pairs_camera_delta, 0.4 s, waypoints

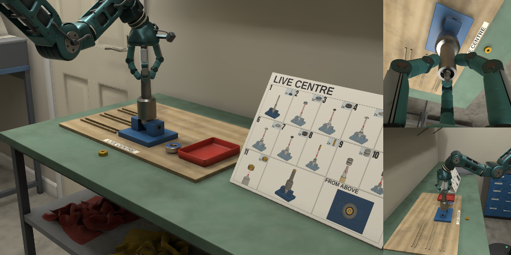R -139 -157 1525, 2 95 32, -82 20 -54, 27, tips 0 -21 153, 19 11 153, -19 11 152. Camera 552, -1 -95 -32

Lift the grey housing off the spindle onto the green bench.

position x=+0 y=+0 z=+0 grip=-19 thumb thumb_x=+0 thumb_y=+22 thumb_z=-11 index index_x=-27 index_y=-15 index_z=-17 middle middle_x=+27 middle_y=-15 middle_z=-17
